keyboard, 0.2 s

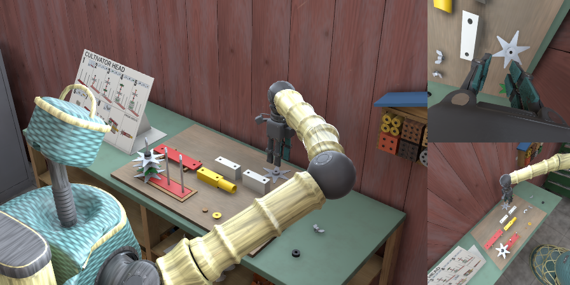R 184 1079 1589, -1 100 0, 66 1 75, 39. Camera 1194, -2 54 84, 100 3 0

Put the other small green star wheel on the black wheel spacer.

> d50 f14 s6 z3
